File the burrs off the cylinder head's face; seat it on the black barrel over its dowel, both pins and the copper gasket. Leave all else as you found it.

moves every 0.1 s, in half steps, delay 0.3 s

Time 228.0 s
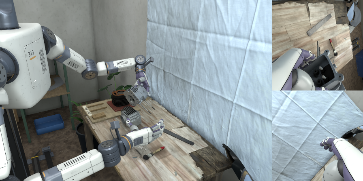C525 R503631443513500599599500487096t515477617i521617617m504618619r487618615l472614595e403635355 L499641536459518410441420510066t514487625i521403626m503408626r488411622l472408608e425615557

L494494517501510490500e500486516
L489492534504522477500e501472527
L486492544507526471500
L487492543507526471500
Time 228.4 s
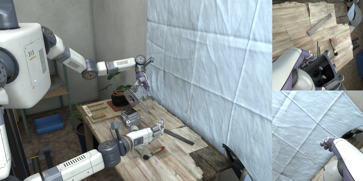C525 R503631442513500599599500487096t515477617i521617617m504618619r487618615l472614595e403634355 L499641536459518411442419510066t514487625i521403626m503408626r488411622l472408608e425615557

L486494542508526473500
L486492542508528473500
L485492543508528473500
L484492541507528471500
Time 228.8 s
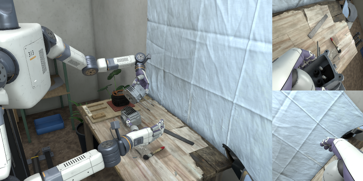C525 R503631442513500599599500487096t515477617i521617617m504618619r487618615l472614595e403635354 L496641544450530419430430517066t514487625i521404626m503408626r488411622l472408608e425611562

L484490541507526471500
L484490541507526471500
L484490541508526473500t506446477m502526495r500509500l500503501
L486492540508526473500
